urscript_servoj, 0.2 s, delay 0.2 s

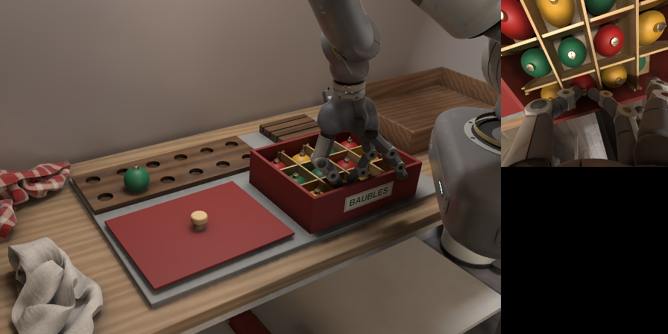R joints -15 53 -62 141 65 49 33, 281 -236 91, -8 -3 -100, -91 -41 9, 10, tips 0 -18 176, 30 111 168, 0 15 178, -30 109 168. Torso joints 816. Base. Camera 308 712 628, 15 -86 -49, -98 -19 3
servoj([-0.2632, 0.9292, -1.0857, 2.4565, 1.1306, 0.8580, 0.5792])
rq_move(239)
set_thumb([0.000, -0.018, 0.176])
set_index([0.030, 0.111, 0.168])
set_middle([0.000, 0.015, 0.178])
set_ring([-0.030, 0.109, 0.168])
set_torso([0.816])
set_base([0.000, 0.000, 0.0000])

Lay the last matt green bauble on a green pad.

servoj([-0.3238, 0.8867, -1.1625, 2.4530, 1.0203, 0.8925, 0.6576])
rq_move(236)
set_index([0.030, 0.117, 0.163])
set_ring([-0.030, 0.117, 0.163])
set_base([0.000, 0.000, 0.0003])
